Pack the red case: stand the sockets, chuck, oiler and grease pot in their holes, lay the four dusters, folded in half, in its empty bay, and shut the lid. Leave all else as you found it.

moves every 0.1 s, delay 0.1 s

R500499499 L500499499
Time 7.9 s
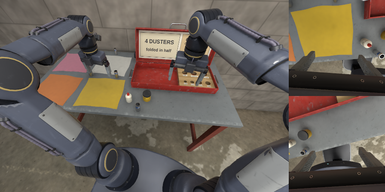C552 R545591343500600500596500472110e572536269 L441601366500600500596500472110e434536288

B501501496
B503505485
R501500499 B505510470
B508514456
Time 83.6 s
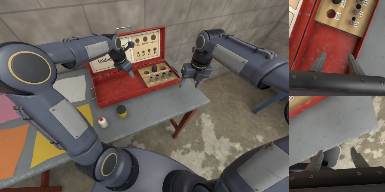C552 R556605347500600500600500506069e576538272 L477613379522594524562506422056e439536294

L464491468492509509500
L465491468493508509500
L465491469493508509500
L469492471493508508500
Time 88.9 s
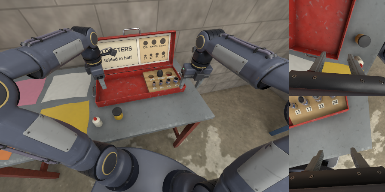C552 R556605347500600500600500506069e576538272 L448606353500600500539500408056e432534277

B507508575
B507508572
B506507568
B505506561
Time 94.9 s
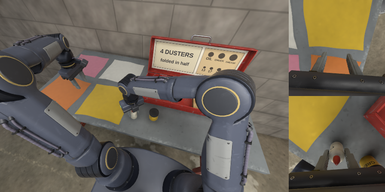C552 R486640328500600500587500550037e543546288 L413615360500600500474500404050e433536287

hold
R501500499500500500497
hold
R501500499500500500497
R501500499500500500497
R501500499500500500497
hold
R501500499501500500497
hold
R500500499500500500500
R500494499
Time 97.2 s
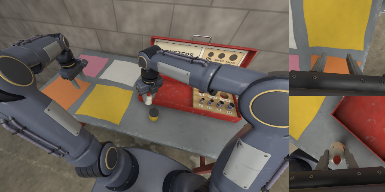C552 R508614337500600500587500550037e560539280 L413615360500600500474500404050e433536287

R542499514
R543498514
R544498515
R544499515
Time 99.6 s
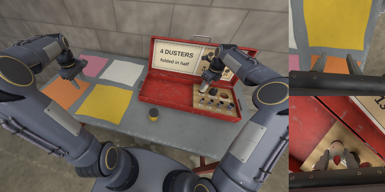C552 R593629370500600500587500550037e588556293 L413615360500600500474500404050e432536287

R500500499
R501502500
R501504500
R500504499
R500504499
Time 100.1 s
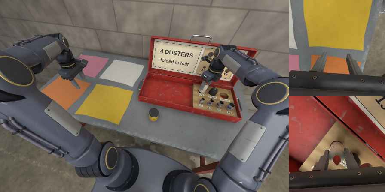C552 R593631370500600500587500550037e588557293 L413615360500600500474500404050e432536287

R500504499
R500504499
R501504499
R501504499
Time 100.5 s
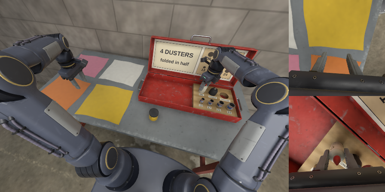C552 R593633370500600500587500550037e589557293 L413615360500600500474500404050e432536287

R500504499
R500504499
R500504499
R500504499
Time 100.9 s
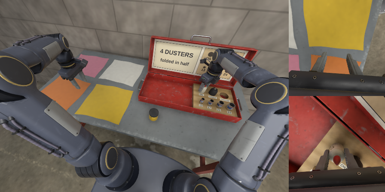C552 R593635370500600500587500550037e589558294 L413615360500600500474500404050e432536287

R500504499
R500504499
R500504499
R500504499
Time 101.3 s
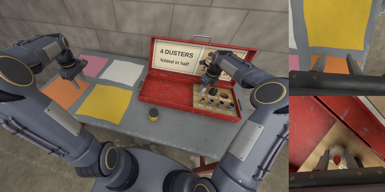C552 R593637370500600500587500550037e589558294 L413615360500600500474500404050e432536287

R500504499
hold
R500499499
hold
hold
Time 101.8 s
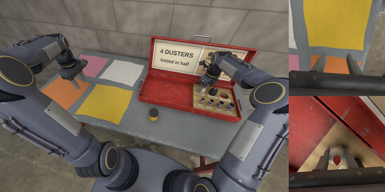C552 R593638370500600500587500550037e589559295 L413615360500600500474500404050e432536287

hold
hold
hold
R500499499500500500511
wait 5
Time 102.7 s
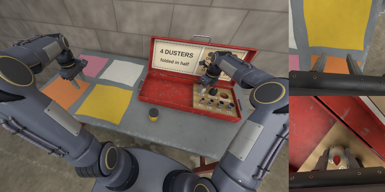C552 R593638370500600500587500550040e589559294 L413615360500600500474500404050e432536287

hold
hold
R501489499
R500476499
R499464498
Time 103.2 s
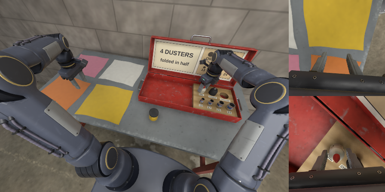C552 R593635370500600500587500550048e589558294 L413615360500600500474500404050e432536287

R496458496500500500505
R484465491
R470476485500500500510
R462488480
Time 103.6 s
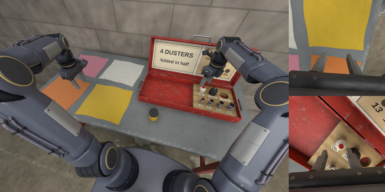C552 R588619368500600500587500550048e586553290 L413615360500600500474500404050e432536287

R460496478500500500514
R458499478
R458500478500500500506
R458500478
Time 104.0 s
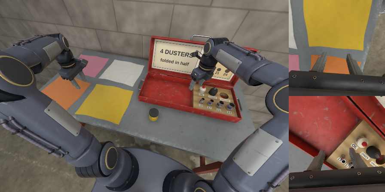C552 R570618359500600500587500550068e582546283 L413615360500600500474500404050e432536287

R459500478500500501504
R458501477
R460501477
R459501477
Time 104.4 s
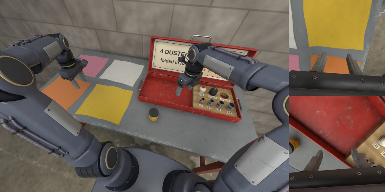C552 R554618350500600500587500550072e577541277 L413615360500600500474500404050e432536287

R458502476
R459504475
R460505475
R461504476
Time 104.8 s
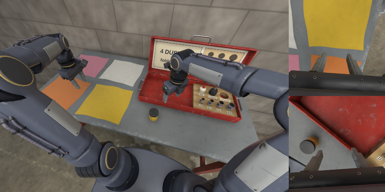C552 R534620339500600500587500550072e573538274 L413615360500600500474500404050e433536287

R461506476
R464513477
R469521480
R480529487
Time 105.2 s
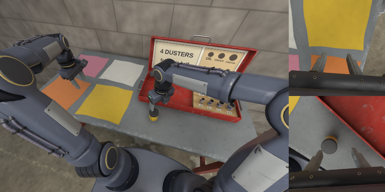C552 R519623330500600500587500550072e567537274 L413615360500600500474500404050e433536287

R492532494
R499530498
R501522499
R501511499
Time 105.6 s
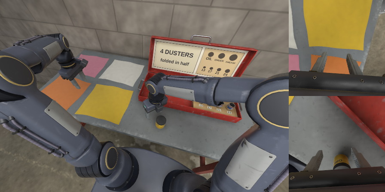C552 R514638327500600500587500550072e562539279 L413615360500600500474500404050e433536287

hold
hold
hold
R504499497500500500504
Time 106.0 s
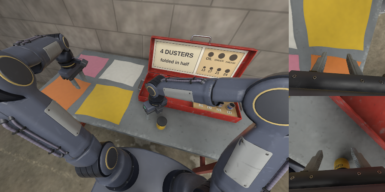C552 R514639327500600500587500550072e562540280 L413615360500600500474500404050e433536287

R509499494500500500507
R512500490
R514500487501500500505
R513499485
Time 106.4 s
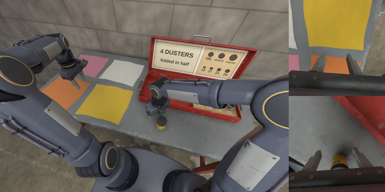C552 R518640324500600500587500550079e564539278 L413615360500600500474500404050e433536287

R511499483500500500497
R509499484
R508499485
R507499488
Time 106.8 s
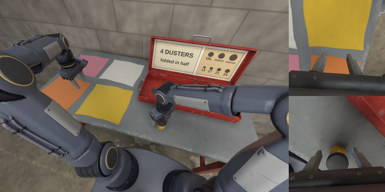C552 R522639318500600500587500550076e567536272 L413615360500600500474500404050e433536287

R505500491
R503500495
hold
hold
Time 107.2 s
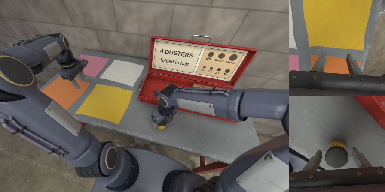C552 R524639315500600500587500550076e569536269 L413615361500600500474500404050e433536287

hold
R500499499500500500495
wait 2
R501500499500500500495
hold
R501499499500500500495
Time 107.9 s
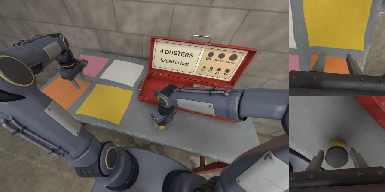C552 R524639315500600500587500550067e569536269 L413615360500600500474500404050e433536287

hold
R500499499500500500495
hold
R501500499501500500495
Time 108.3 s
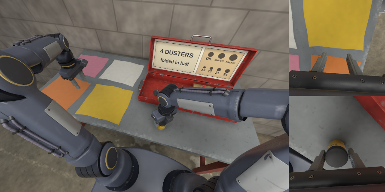C552 R524639315500600500587500550057e569536269 L413615360500600500474500404050e433536287

R501500499
R501500499500500500495
hold
R501499499500500500495
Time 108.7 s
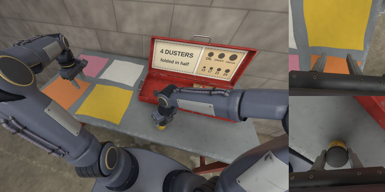C552 R524639315500600500587500550051e569535269 L413615361500600500474500404050e433536287

hold
hold
R500500499
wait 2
R500489499
R500476499
